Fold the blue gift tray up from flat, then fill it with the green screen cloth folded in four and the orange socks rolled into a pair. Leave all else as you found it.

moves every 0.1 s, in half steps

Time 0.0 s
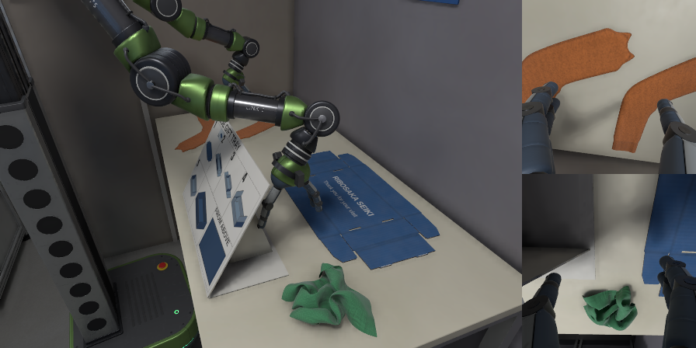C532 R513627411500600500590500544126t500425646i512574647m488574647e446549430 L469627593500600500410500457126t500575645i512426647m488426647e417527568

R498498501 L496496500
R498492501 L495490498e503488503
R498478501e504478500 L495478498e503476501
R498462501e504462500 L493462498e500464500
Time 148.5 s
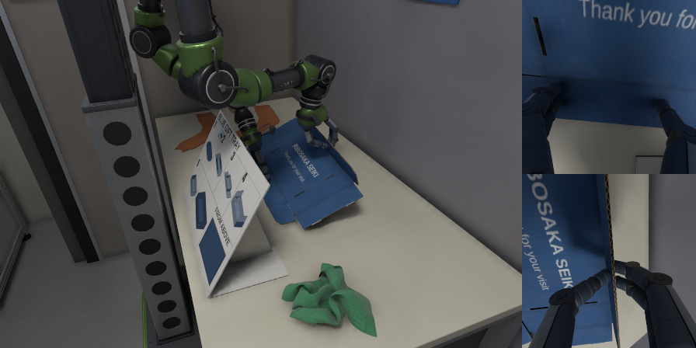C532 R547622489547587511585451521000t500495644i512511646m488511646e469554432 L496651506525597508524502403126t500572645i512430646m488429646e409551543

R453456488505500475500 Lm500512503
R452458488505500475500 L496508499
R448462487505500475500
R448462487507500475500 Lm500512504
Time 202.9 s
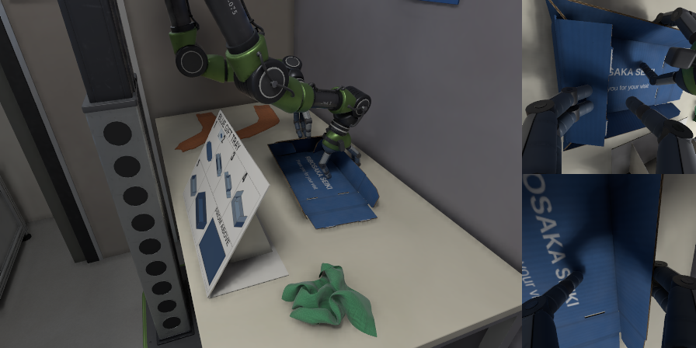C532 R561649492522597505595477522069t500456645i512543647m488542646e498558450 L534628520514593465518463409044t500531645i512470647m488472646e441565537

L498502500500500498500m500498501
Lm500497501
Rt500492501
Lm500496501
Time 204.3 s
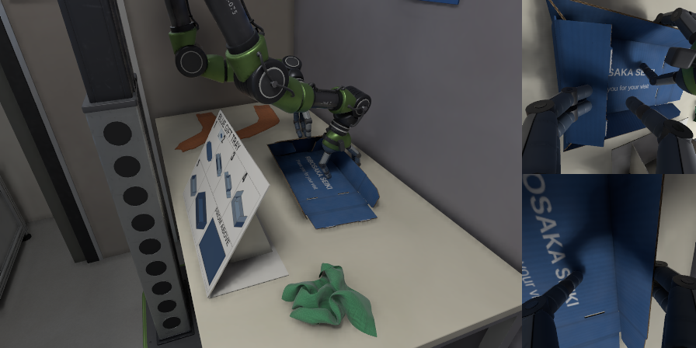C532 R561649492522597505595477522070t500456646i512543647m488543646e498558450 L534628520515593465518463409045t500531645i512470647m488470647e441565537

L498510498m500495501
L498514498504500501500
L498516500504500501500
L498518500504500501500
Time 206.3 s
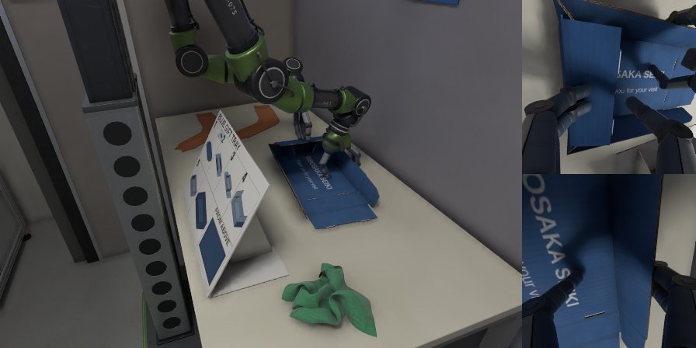C532 R561649492522597505595477522070t500456645i512543647m488543646e498558450 L534631522513595470519468407046t500531645i512467647m488469646e441565537

L492510517i500499500m500482503
L492510517i500502499
L493510515
Rt500493501 L493510515m500486501
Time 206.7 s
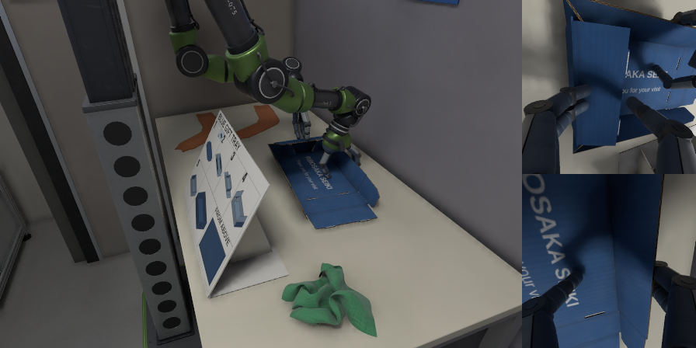C532 R561649492522597505595477522070t500456645i512543647m488543646e498558450 L534631524513595471519468407048t500531645i512468647m488464648e441565537

L493510515i500501500m500488501
L493512513m500491501
Lm500494501
L496512507m500495501
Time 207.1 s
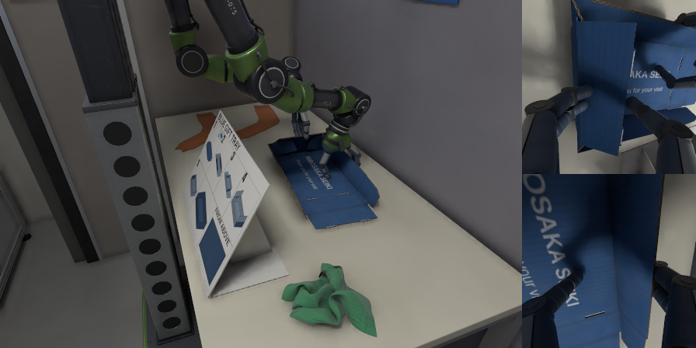C532 R561649492522597505595477522070t500456646i512543647m488543646e498558450 L533631526514595471519468407047t500531645i512471646m488464648e441565537

Lm500495501
Lm500495501
Lm500495501
Li500498501m500496501
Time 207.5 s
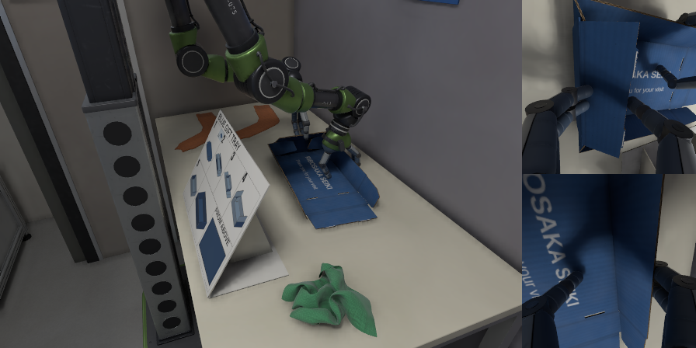C532 R561649492522597505595477522070t500456646i512543647m488543646e498558450 L533632527513595471519469407046t500531645i512471646m488466647e441565537

hold
Lm500497500
Rt500492500 L496504499496500499500i500498501
L496500501494500499500m500498500
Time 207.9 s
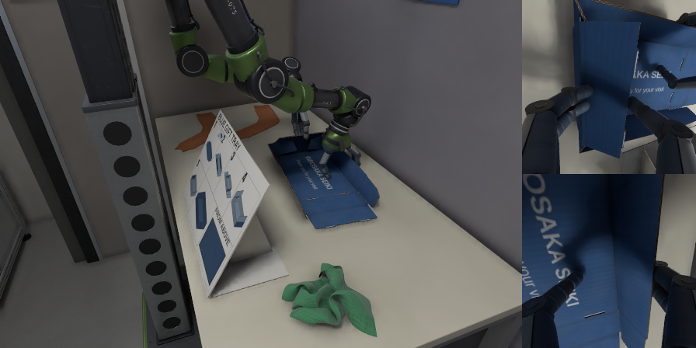C532 R561649492522597505595477522070t500456646i512543647m488543646e498558450 L533632527513595470519468407046t500531645i512470646m488466647e441565537

L494488509488500498500
L492476517482502496500m500499500
L490466527479502493500m500502500
Rt500493501 L491464535475502493500m500504499
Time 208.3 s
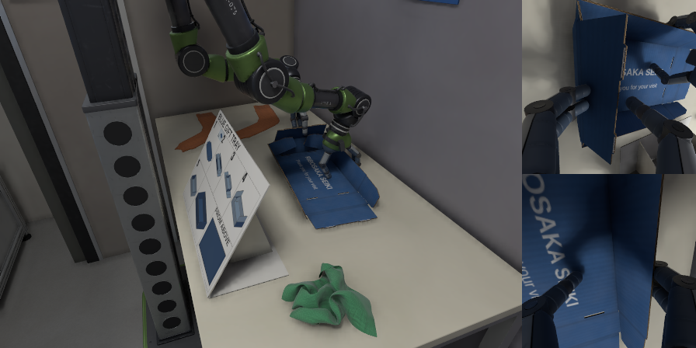C532 R561649492522597505595477522070t500455645i512543647m488543646e498558450 L532628529515591462518460410048t500531645i512467647m488466647e441565538

L489468543475502493500
L488474548475502491500i500502500
L485482552477502491500m500502500
L484488554479502492500i500502499
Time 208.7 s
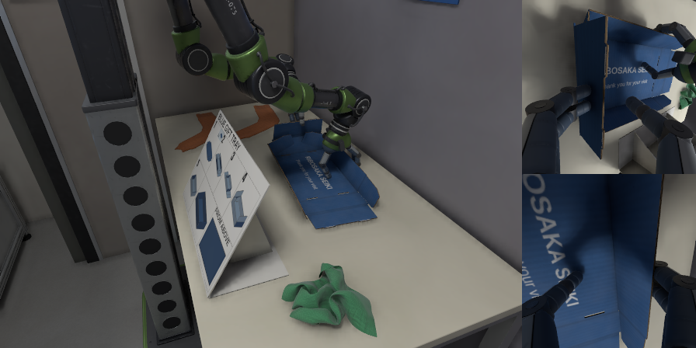C532 R561649492522597505595477522070t500456646i512543647m488543646e498558450 L530624537519585451515448416046t500531645i512468647m488469646e443565540

L484496556481502492500
L486502556483502492500
L484506556485502493500
L486506556489502494500
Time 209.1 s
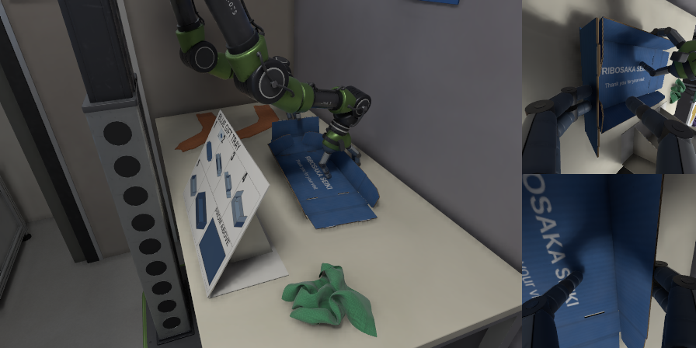C532 R561649492522597505595477522070t500456646i512543647m488543646e498558450 L528624545522579443512439421045t500531645i512470646m488469647e446564544

Rt500493500 L484508556493500496500
L486508556495500497500
L486510554497500497500
L488514555499502496500
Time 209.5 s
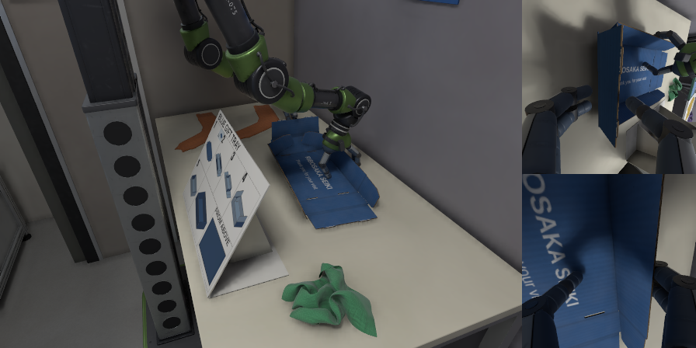C532 R561649492522597505595477522070t500456645i512543647m488543646e498558450 L526625554524576440510437423045t500531645i512470646m488470647e449563548

L489518551
L492524547501500496500
L493530533
L496538520502500498500
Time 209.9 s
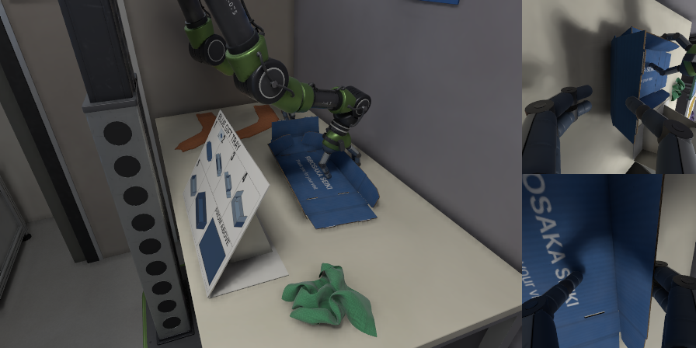C532 R561649492522597505595477522070t500456645i512543647m488543646e498558450 L525629561525576440509436424045t500531645i512470646m488470647e453562554

L499538506504500501500
L500532500
L500520498
hold
